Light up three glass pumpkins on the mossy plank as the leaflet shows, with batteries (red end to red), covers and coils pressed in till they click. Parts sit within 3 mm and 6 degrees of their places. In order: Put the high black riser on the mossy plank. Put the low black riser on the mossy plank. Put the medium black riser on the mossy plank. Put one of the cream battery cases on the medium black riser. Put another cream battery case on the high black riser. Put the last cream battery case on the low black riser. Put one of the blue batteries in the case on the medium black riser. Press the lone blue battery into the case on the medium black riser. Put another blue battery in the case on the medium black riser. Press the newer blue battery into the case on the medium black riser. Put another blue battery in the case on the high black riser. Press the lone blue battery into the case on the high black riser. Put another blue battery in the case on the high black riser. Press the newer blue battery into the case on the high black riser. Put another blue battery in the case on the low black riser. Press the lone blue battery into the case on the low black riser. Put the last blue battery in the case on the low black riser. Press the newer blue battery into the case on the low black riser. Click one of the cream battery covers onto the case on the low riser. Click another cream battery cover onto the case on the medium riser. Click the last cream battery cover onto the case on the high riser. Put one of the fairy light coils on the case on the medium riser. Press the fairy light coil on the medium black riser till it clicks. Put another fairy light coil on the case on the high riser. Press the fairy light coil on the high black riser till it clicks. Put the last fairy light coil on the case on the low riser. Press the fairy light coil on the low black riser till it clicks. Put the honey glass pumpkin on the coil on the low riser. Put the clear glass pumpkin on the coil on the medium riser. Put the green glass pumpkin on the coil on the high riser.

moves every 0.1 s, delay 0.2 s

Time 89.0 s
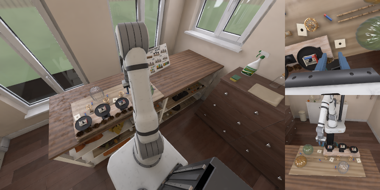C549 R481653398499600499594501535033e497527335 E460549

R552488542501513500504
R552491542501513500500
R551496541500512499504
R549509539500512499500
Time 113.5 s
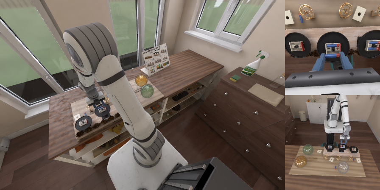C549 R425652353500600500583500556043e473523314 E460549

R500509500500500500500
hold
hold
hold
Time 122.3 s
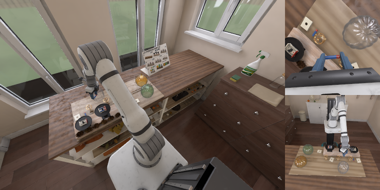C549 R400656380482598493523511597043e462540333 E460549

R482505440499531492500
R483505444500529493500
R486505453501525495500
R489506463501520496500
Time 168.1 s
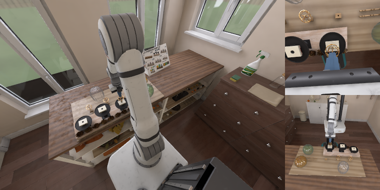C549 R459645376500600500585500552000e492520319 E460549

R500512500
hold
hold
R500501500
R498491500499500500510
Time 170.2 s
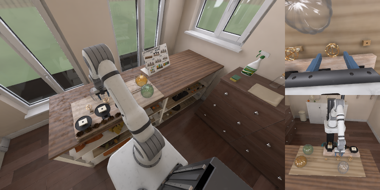C549 R418668390501600499585500552064e463545340 E460549

hold
R500507500
R500515499
R500522499
R500524499
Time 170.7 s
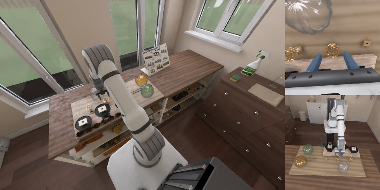C549 R418669390501600499585500552064e462545340 E460549

R500519500
R500513500
R500506500
hold
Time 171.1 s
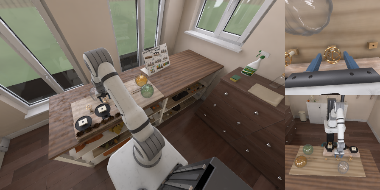C549 R418678390501600499585500552064e460550343 E460549

hold
R500499500500500501475
hold
hold
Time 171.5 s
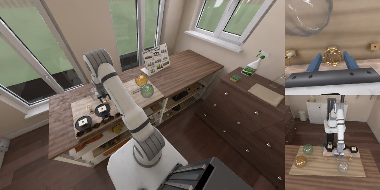C549 R418680390501600499585500552064e459551344 E460549

hold
hold
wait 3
R500488499
R501475498
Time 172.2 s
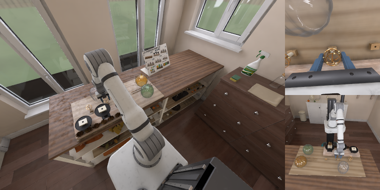C549 R418679390500600499585501552051e459551344 E460549

R502464490
R504458481
R505450471
R507445463
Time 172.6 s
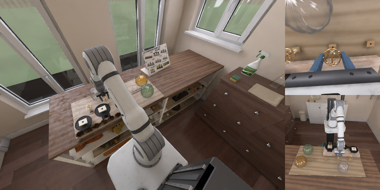C549 R419671388500600499585501552051e462545340 E460549

R508446456
R509452453
R508463455500500500500
R507475460
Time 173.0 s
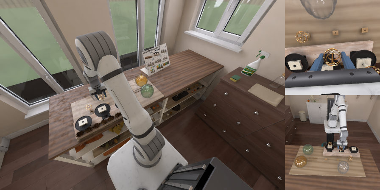C549 R421649374500600500585500552051e471529324 E460549

R505490469
R504503478
R502512488
R500514496
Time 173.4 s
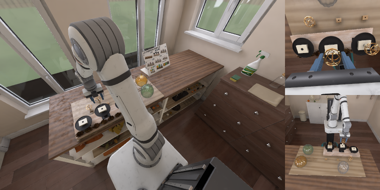C549 R424638358499600500585500553051e479520311 E460549

R500509500
R500503500
hold
R500500500
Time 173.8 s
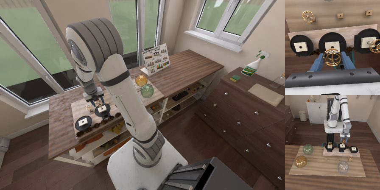C549 R425642354500600500585500552051e478521311 E460549

hold
R500503500
R500506499
R500507499
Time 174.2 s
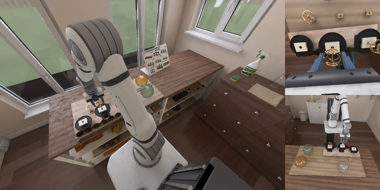C549 R425643354500600500585500552051e478521311 E460549

R500507500
R500507500
R500507500
R500507500
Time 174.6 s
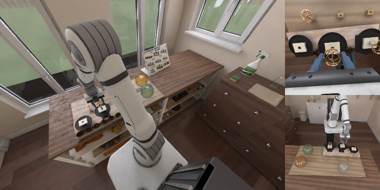C549 R425645354500600500585500552051e477521312 E460549

R500506500
R500504500
hold
hold
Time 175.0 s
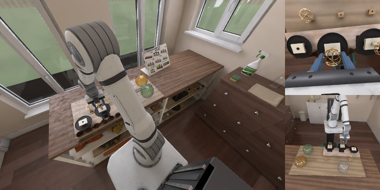C549 R425648354500600500585500552051e475522313 E460549

R500500500500500500510
hold
hold
hold
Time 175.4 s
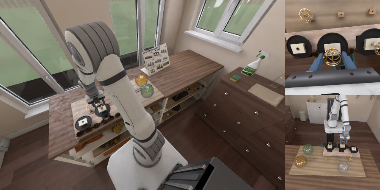C549 R425649354500600500585500552059e475523313 E460549

R500491500
R500476500
R501471500
R501478500
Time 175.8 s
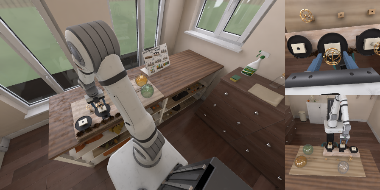C549 R425646354500600500585500552061e476522313 E460549

R500489500
R500496500500500499500
hold
hold
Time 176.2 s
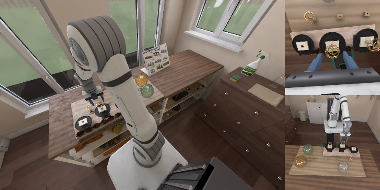C549 R425638354500600500585500552061e480519309 E460549

R500500500500500500460
R500500500500500500460
R500500500500500500460
R500500500500500500460
R500500500500500500460
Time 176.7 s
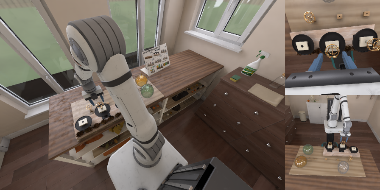C549 R425638354500600500585500553052e480519309 E460549

R500500500500500500461
hold
hold
hold
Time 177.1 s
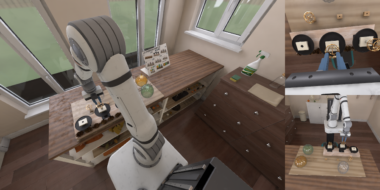C549 R425638354500600500585500553016e480519309 E460549

hold
R500502500
R500506500
R500510500
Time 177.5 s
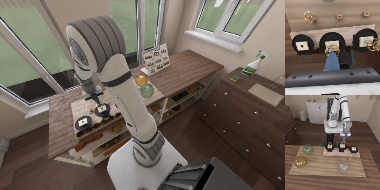C549 R425638354500600500585500553000e480519309 E460549

R500511500
R500512499
R500512499
hold
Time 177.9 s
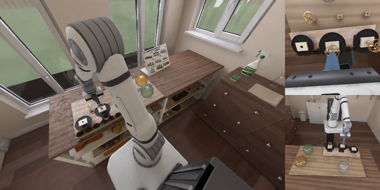C549 R424640355500600501585500553000e479520310 E460549

hold
R500502499
R499494500499500499510
R493488502500500500508
R487485505500500500518
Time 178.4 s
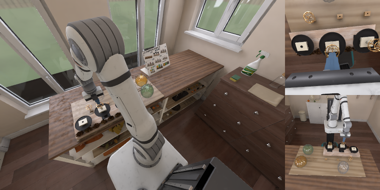C549 R425639354500600500585500553000e479520309 E460549

R477494509
R468507513500500500527
R461521516
R458530517500500501533
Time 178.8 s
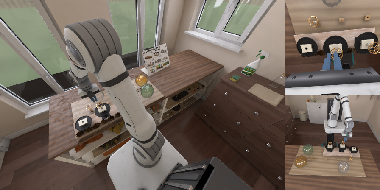C549 R417636357500600500585500552011e477521310 E460549

R455536518
R455538518500500500526
R459535516
R465530513501500501512
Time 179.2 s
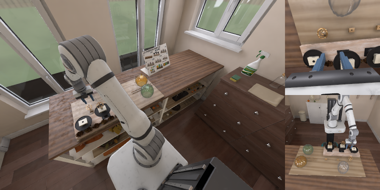C549 R400649364500600500585500552047e462532319 E460549

R475528510
R485527506
R493523503
R498516501
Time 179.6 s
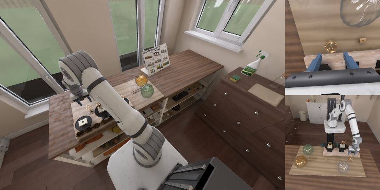C549 R387662369501600500585499552064e449546327 E460549

R500508500
hold
hold
hold
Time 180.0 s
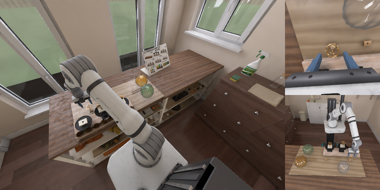C549 R386668370500600500585500552064e446551329 E460549

R500507500499500500500
R500515500
R500522500499500499500
R500523500
R501519499
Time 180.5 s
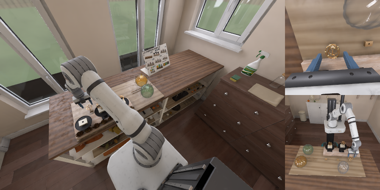C549 R386671370500600499585500553064e445553330 E460549

R500513500
hold
R500501500
hold
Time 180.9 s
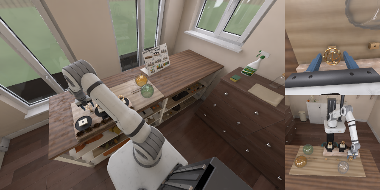C549 R386679370501600499585500553064e442557331 E460549

R500500500500500500475
R500500500
hold
hold
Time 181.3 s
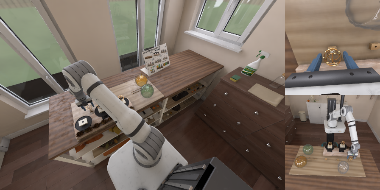C549 R386680370501600499585500553058e442558331 E460549

hold
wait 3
R500489500
R500478498
R502472491
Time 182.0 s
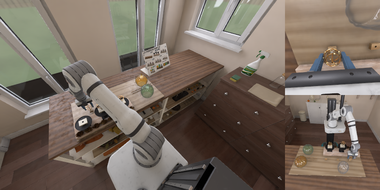C549 R386680370501600499585500553051e442558331 E460549

R503472481
R504471468
R505469457500500500500
R506468449
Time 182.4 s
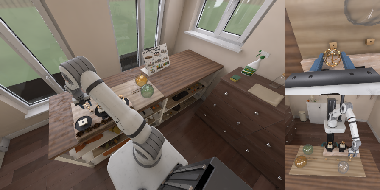C549 R386670366501600499585500552051e445550327 E460549

R506467447
R506471454500500500500
R505477463
R504491472
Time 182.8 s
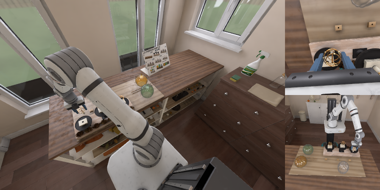C549 R389656346500600500585500552051e452537314 E460549

R502503480
R501511490
R500513497
R500509500
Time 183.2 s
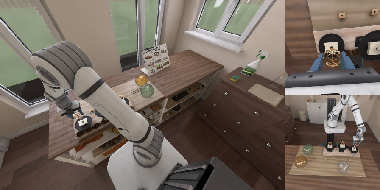C549 R390651334500600500585500552051e455531307 E460549

R500504500
hold
hold
R500503500
